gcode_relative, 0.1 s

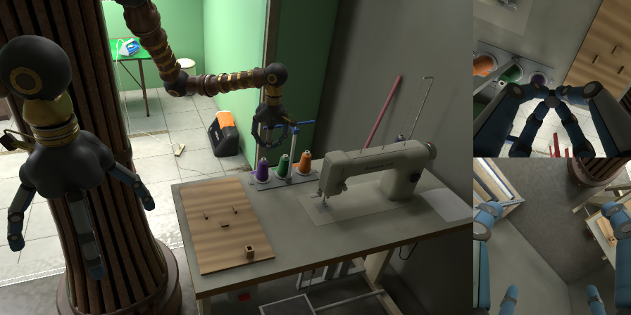R 679 -2 552, 0 0 -100, 0 100 0, 195, tips 0 -110 179, 109 0 179, 0 109 179, -109 0 179. L 244 658 265, 0 -1 -100, 84 -54 1, 21, tips 0 20 178, 20 0 179, 0 -20 178, -20 0 179. Base. Camera 1165 37 1010, -71 37 -60, 45 89 3

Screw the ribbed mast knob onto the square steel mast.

T2 G91 G1 X0.1 Y19.7 Z14.5 A0.3 B-0.1 C2.1 S5.8
